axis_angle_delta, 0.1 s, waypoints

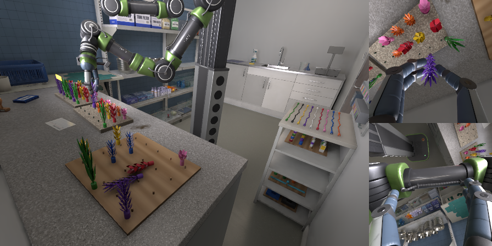R 258 -223 1550, 0 0 -100, 100 0 0, 126, tips 0 -75 146, 12 74 147, -12 74 147. L 607 177 1091, 5 -2 -100, 24 97 -1, 16, tips 0 17 145, 12 -16 146, -12 -16 146. Base. Camera 558 1020 1324, -40 -80 -45, -91 41 6

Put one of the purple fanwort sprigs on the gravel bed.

right position: 0.0 0.1 0.0
left position: -0.1 0.0 -3.4; rotation: -0.21 0.74 0.63 3.2; gripper: 0.1; thumb: 0.0 -0.5 -0.2; index: 0.0 0.4 -0.1; middle: 0.0 0.2 -0.1
base: 0.0 0.0 -0.1
